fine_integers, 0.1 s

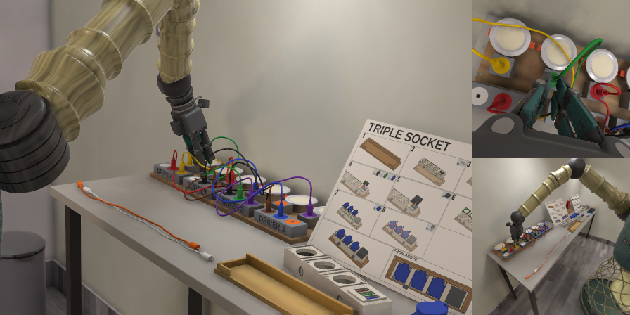R 961 -164 925, 34 -24 -91, -57 -82 0, 12. Camera -924 -935 1422, 91 33 -24, 35 -94 4
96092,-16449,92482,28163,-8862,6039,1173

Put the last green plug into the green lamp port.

95980,-16423,91546,28176,-8871,5942,0
